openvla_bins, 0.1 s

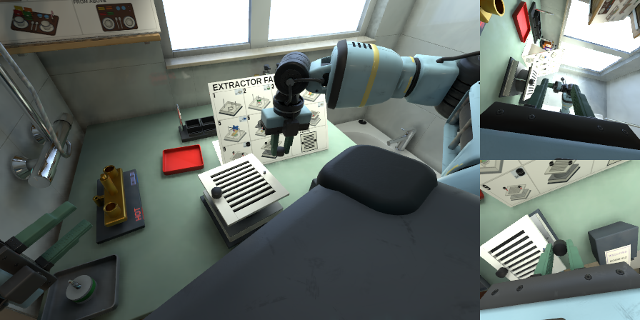R 110 -28 598, 0 73 68, 97 -15 17, 26. L -280 100 370, 47 -61 64, -1 -72 -69, 45. Base. Head -39 43. Camera 557, 0 -73 -69

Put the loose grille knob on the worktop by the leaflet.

142 120 136 128 150 149 0 128 128 128 128 128 128 104 128 128 128 128 128
